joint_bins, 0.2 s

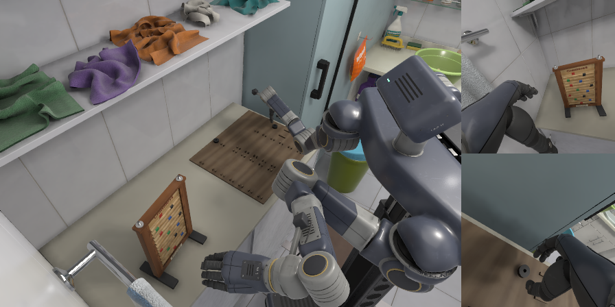R joints 88 47 -24 53 -17 -85 70, 122 -777 860, 0 1 -100, -75 -66 0, 44, tips 15 18 124, 23 76 126, 6 76 126, -10 40 66, -21 39 60. L joints -43 99 64 115 -53 -116 -61, 464 166 1199, 15 -35 -92, -95 19 -23, 96, tips 15 12 123, 21 -106 124, 4 -106 125, -13 -107 122, -28 -104 102. Torso joints 608. Base. Camera 505 461 1852, -8 -71 -70, -99 11 0

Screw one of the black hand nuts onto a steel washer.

129 126 129 119 126 139 133 116 128 128 128 128 128 128 128 128 128 128 128 128 128 128 128 128 128 128 128 128 128 128 255 128 128 128 128 128 128 128 128 128 128 128 128 128 128 128 128 128 128 128
